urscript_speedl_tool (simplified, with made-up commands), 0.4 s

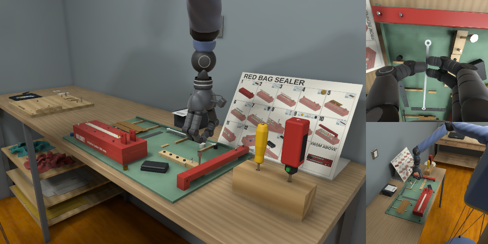R 65 337 863, 0 100 1, -70 1 -71, 0, tips 0 -12 158, 15 9 160, -15 9 160. Camera 406, 0 30 95, 100 0 0

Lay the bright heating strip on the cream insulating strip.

speedl(in_tool([-0.093, 0.061, -0.167, 0.00, 0.00, 0.00]), a=5)
rq_move(255)
set_thumb([0.000, 0.000, 0.000])
set_index([0.000, 0.000, 0.000])
set_middle([0.000, 0.000, 0.000])
